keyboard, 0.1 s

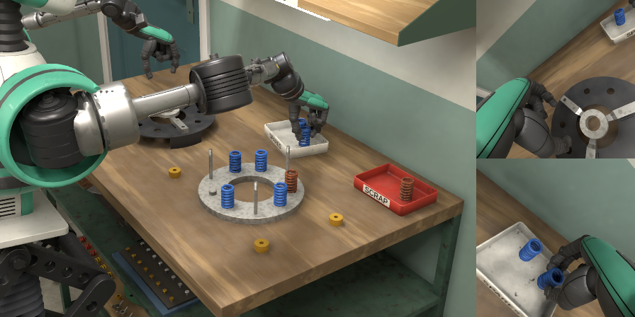R 162 750 1481, 2 100 0, 83 -1 56, 19, tips 13 28 124, 24 62 126, 7 61 125, -10 40 63, -21 40 56. L -194 650 1628, 1 100 0, -83 1 -56, 33, tips 15 -13 124, 15 -80 125, 6 -44 75, -10 -40 67, -22 -39 60. Base. Camera 796, 0 48 87, 100 0 0

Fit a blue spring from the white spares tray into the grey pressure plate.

R> r13 s1 x15 thumb 0 1 -1 little -1 -1 -1
